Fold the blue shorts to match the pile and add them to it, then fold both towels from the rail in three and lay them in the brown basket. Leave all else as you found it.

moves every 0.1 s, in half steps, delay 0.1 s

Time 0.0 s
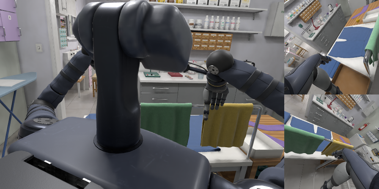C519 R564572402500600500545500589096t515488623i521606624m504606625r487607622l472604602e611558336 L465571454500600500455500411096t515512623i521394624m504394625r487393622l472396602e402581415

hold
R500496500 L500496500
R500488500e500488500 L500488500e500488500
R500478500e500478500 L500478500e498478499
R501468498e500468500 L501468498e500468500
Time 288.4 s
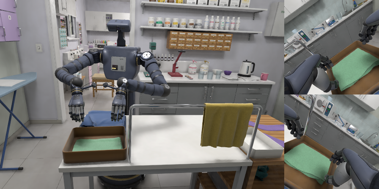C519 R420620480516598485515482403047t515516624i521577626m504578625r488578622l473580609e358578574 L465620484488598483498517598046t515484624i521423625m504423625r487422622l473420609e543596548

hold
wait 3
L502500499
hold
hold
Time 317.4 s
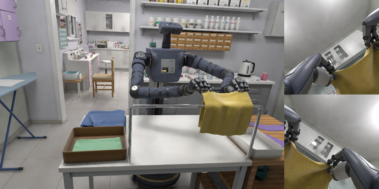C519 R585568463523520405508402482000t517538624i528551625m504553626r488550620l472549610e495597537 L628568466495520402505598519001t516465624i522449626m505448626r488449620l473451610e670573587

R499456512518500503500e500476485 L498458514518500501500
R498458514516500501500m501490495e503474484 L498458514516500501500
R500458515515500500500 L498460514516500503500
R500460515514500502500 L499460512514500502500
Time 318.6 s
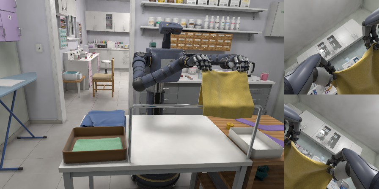C519 R584543472522551417512414451000t517538624i528551625m505553626r488550620l472549610e500582529 L627543475494551414502586551001t516465624i522449626m505448626r488449620l473451610e678543594

R497460516512500501500e520466489 L497460516512500501500
R499462518512500501500 L497462516512500501500
R499462518510500501500 L499462516510500501500
R499462518510500501500 L499462518510500501500
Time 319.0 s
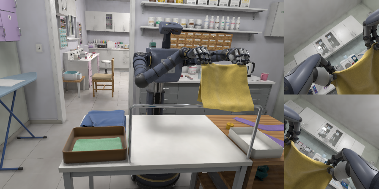C519 R584535476521558422512419443000t517538624i528551625m505553626r488550620l472549610e504575527 L627535479494558419501581558001t516465624i522449626m505448626r488449620l473451610e678532597

R499462518510500501500 L496464520510500501500
R496464520508500500500 L496462520508500500500
R496464520508500500500 L496464520508500500500
R498466520508500500500 L498466520510500501500
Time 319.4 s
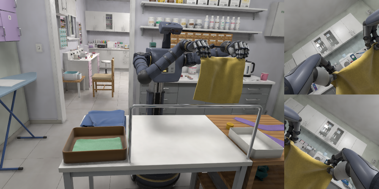C519 R583527480521564426512423438000t517538624i528551625m505553626r488550620l472549610e508569525 L627527483493563423501577563001t516465624i522449626m505448626r488449620l473451610e677523600

R497468518508500502500e514464496 L499468518510500501500
R499474516508500502500e506464495 L497472516506500500500e491466516
R498478514506500500500e501468496 L496478513506500500500
R497484510504500499500e497472497 L499484510
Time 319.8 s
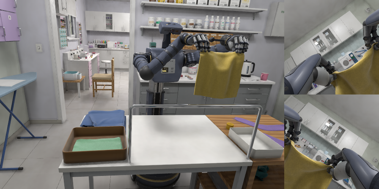C519 R583521484521568430513427433000t517538624i528551625m505553626r488550620l472549610e511562525 L626521487493568427501573568001t516465624i522449626m505448626r488449620l473451610e676516604

R498490506504500501500e495476496 L500488508504500501500
R501494504e494488498
hold
R500498500
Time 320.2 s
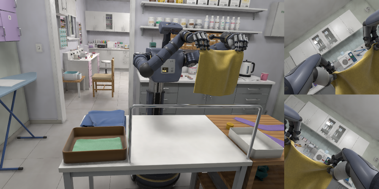C519 R583518485520569431513428432000t516538624i528551625m505553626r488550620l472549610e510557524 L626518488493570429500572570001t516465624i522449626m505448626r488449620l473451610e675513606

hold
hold
hold
hold
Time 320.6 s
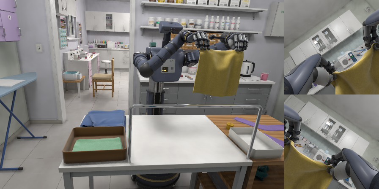C519 R583519485520570431513428432000t516538624i528551625m505553626r488550620l472549610e510557524 L626519488493570429500572570001t516465624i522449626m505448626r488449620l473451610e675512606

hold
B497500500
B488500500
B475500500
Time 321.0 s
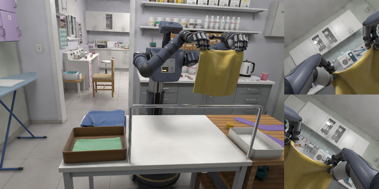C519 R583519485520570431513428431000t516538624i528551625m505553626r488550620l472549610e510557525 L626519489493570429500571570001t516465624i522449626m505448626r488449620l473451610e675512606

B463500500
B452500500
B444500499
B440500499
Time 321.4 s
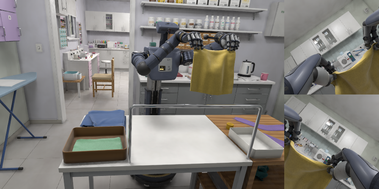C519 R578519502520570431513428431000t516538624i528551625m505553626r488550620l472549610e506557539 L621519506493570429500571570001t516465624i522449626m505448626r488449620l473451610e671512621

B440500499
B443500500
B449500500
B458500500
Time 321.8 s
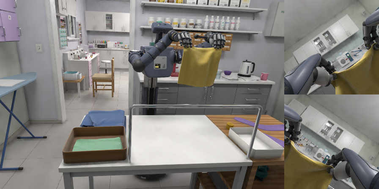C519 R571519525520569431513428432000t516538624i528551625m505553626r488550620l472549610e499557564 L614518528493570428501572570001t516465624i522449626m505448626r488449620l473451610e664512646

B470500500
B484500500
hold
hold
